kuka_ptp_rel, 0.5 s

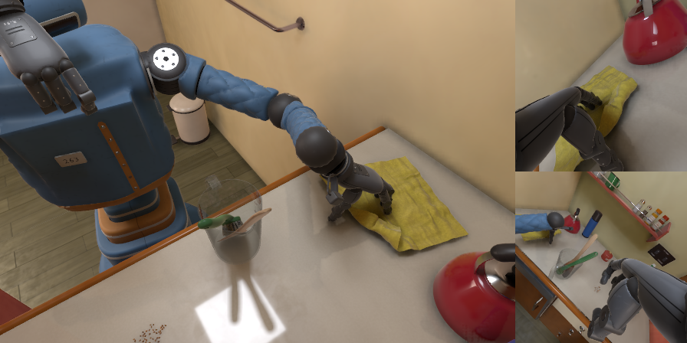R joints 146 6 -75 88 -80 95 -112, 409 80 315, 0 0 -100, 94 35 0, 28, tips 17 16 108, 27 77 109, 6 44 75, -13 40 66. L joints 69 54 -34 89 26 -115 83, 591 531 16, 6 -1 -100, -18 -98 0, 96, tips 17 13 122, 29 -106 123, 6 -110 124, -18 -107 121. Torso joints 231. Camera 897 199 602, -64 22 -74, 38 92 -5

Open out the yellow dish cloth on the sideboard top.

R: GRIP(28.4)
L: PTP_REL {A1 -0.27, A2 -0.31, A3 0.02, A4 1.04, A5 -0.03, A6 -0.88, A7 0.73}
L: SET_middle({middle_x 0.0, middle_y 2.3, middle_z 0.5})
